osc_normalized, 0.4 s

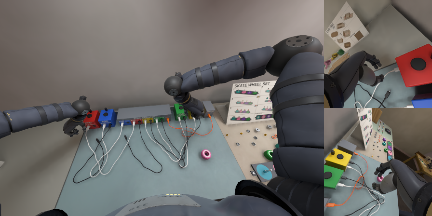R 440 -199 232, 5 -2 -100, -23 -97 0, 25, tips 15 27 125, 24 67 125, 6 67 125, -10 41 66, -22 40 59. L 496 440 93, -2 1 -100, 18 -98 -1, 25, tips 15 -27 124, 23 -67 125, 6 -67 125, -10 -40 66, -21 -39 60. Base. Head -7 50. Camera 126 -9 679, 64 -8 -77, -12 -99 0

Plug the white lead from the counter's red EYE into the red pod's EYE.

[0.000, 0.000, 0.000, 0.000, 0.000, 0.000, 0.47, 0.000, 0.000, 0.000, 0.000, 0.000, 0.000, 0.000, 0.000, 0.000, 0.000, 0.000, 0.000, 0.000, 0.000, 0.000, 0.211, 0.004, -0.245, 0.003, -0.079, 0.023, 0.47, 0.000, 0.000, 0.000, 0.000, 0.000, 0.000, 0.000, 0.000, 0.000, 0.000, 0.000, 0.000, 0.000, 0.000, 0.000, 0.000, 0.000, 0.000, 0.000, 0.000]
